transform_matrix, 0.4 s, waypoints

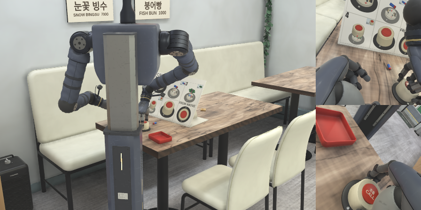R 349 -14 32, 0 1 -100, -97 24 0, 52, tips 16 14 124, 24 80 125, 6 80 125, -10 43 56, -22 42 51. L 405 131 79, -36 -74 -57, -90 43 1, 27, tips 15 -18 124, 15 -76 126, 6 -44 74, -10 -40 66, -21 -39 60. Base. Camera -1525 -337 713, 95 12 -28, 13 -99 -1
right matrix: -0.241 -0.970 -0.001 0.349 -0.970 0.241 0.010 -0.014 -0.009 0.004 -1.000 0.032; gripper: 0.052; thumb: 0.016 0.014 0.124; index: 0.024 0.080 0.125; middle: 0.006 0.080 0.125; ring: -0.010 0.043 0.056; little: -0.022 0.042 0.051
left matrix: -0.243 -0.902 -0.357 0.405 -0.519 0.432 -0.737 0.131 0.819 0.006 -0.573 0.079; gripper: 0.027; thumb: 0.015 -0.018 0.124; index: 0.015 -0.076 0.126; middle: 0.006 -0.044 0.074; ring: -0.010 -0.040 0.066; little: -0.021 -0.039 0.060
base: 0.000 0.000 0.000

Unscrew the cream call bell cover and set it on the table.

right matrix: 0.598 -0.801 -0.002 0.348 -0.801 -0.598 -0.001 -0.013 -0.001 0.002 -1.000 0.031; gripper: 0.037; thumb: 0.016 0.044 0.117; index: 0.023 0.066 0.123; middle: 0.006 0.064 0.121; little: -0.021 0.042 0.051
left matrix: -0.243 -0.902 -0.357 0.405 -0.519 0.432 -0.737 0.131 0.819 0.006 -0.573 0.080; little: -0.021 -0.038 0.059
base: 0.000 0.000 -0.001
